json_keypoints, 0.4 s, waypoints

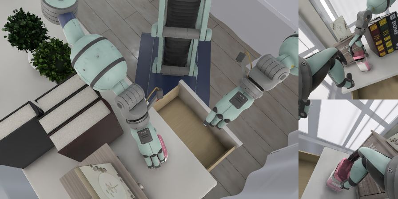R 690 -62 320, 1 9 -100, 90 43 5, 76, tips 14 2 124, 21 93 126, 4 93 125, -13 92 122. L 596 98 384, 20 -29 -94, -74 58 -34, 19, tips 17 -23 106, 17 -71 108, 6 -44 74, -10 -40 66. Camera 826 -50 1113, -35 -6 -94, -11 99 -2
{"right": {"points": [687.9, -73.3, 439.8, 646.3, -82.9, 317.8, 733.0, -41.5, 322.9], "thumb": [14.4, 1.7, 124.1], "index": [21.4, 92.5, 125.6], "middle": [4.2, 93.2, 125.4], "ring": [-12.6, 92.3, 121.5]}, "left": {"points": [571.6, 132.2, 496.8, 581.3, 109.3, 377.7, 610.2, 86.6, 390.9], "thumb": [16.7, -23.2, 106.3], "index": [16.9, -70.9, 107.9], "middle": [6.5, -43.6, 73.9], "ring": [-9.8, -40.5, 66.2]}}

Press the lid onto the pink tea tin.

{"right": {"points": [685.9, -79.0, 429.7, 652.9, -80.5, 307.4, 725.9, -45.9, 314.1], "thumb": [13.9, 25.2, 123.1], "index": [21.2, 79.5, 125.3], "middle": [4.2, 85.5, 125.2], "ring": [-12.6, 88.9, 121.8]}, "left": {"points": [571.7, 132.7, 496.5, 581.4, 109.8, 377.6, 610.3, 87.1, 390.6], "thumb": [16.7, -23.3, 106.3], "index": [16.5, -71.5, 108.1], "middle": [6.5, -43.6, 74.0], "ring": [-9.8, -40.6, 66.6]}}
